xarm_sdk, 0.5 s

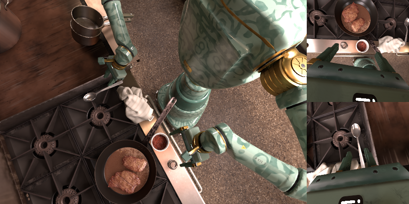R 476 -167 1026, 61 0 -80, -1 -100 -1, 38. L 361 280 1166, 48 -12 -87, -19 -98 2, 110. Camera 451 241 1907, -13 -22 -97, -87 48 1
right.set_servo_cartesian([476.4, -166.7, 1025.7, -179.5, -37.3, -0.8])
right.set_gripper_position(293)
left.set_servo_cartesian([360.7, 280.2, 1166.1, 178.4, -29.8, -10.4])
left.set_gripper_position(850)

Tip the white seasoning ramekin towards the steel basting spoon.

right.set_servo_cartesian([494.2, -166.3, 985.5, -179.4, -37.3, -0.8])
left.set_servo_cartesian([336.8, 249.3, 1050.5, 179.0, -44.0, -15.2])
